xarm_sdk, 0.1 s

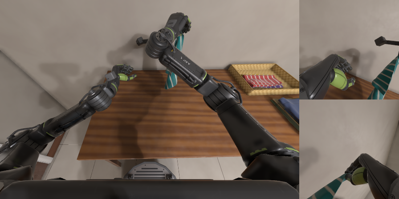R 653 -139 1156, 61 -58 -54, 56 -15 81, 0, tips 13 38 125, 20 48 125, 3 47 125, -13 47 122, -28 49 109. L 532 87 1017, 58 -71 -39, -81 -52 -28, 24, tips 15 -27 124, 21 -66 126, 4 -67 126, -12 -67 122, -27 -69 109. Base. Head 0 52. Camera 98 1 1355, 61 0 -79, 0 -100 0
right.set_servo_cartesian([652.7, -138.9, 1156.5, 123.4, 13.5, 55.3])
right.set_gripper_position(0)
right.move_thumb(13.5, 37.8, 125.0)
right.move_index(19.6, 48.5, 124.9)
right.move_middle(2.9, 46.9, 124.9)
right.move_ring(-12.8, 46.9, 122.0)
right.move_little(-27.9, 48.8, 109.1)
left.set_servo_cartesian([531.5, 86.8, 1017.3, -144.5, -61.6, -89.7])
left.set_gripper_position(214)
left.move_thumb(15.2, -27.3, 124.3)
left.move_index(21.0, -66.2, 125.8)
left.move_middle(3.8, -66.6, 125.6)
left.move_ring(-12.4, -67.0, 121.7)
left.move_little(-27.5, -68.7, 108.9)
base.move(0.0, 0.0, 0.0)
head.move(0.0, 51.9)

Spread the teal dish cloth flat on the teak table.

right.set_servo_cartesian([655.6, -143.5, 1156.8, 121.9, 14.7, 52.4])
right.move_thumb(16.9, 58.8, 116.5)
right.move_index(19.4, 37.7, 120.4)
right.move_middle(4.2, 42.5, 122.7)
right.move_ring(-12.8, 46.8, 122.0)
right.move_little(-27.8, 48.8, 109.1)
left.set_servo_cartesian([531.0, 79.5, 1006.2, -147.3, -65.8, -84.7])
left.set_gripper_position(217)
left.move_thumb(15.2, -27.4, 124.3)
left.move_index(21.1, -67.0, 125.3)
left.move_little(-27.6, -68.5, 109.2)
base.move(0.0, 0.1, 0.0)
head.move(0.1, 51.8)
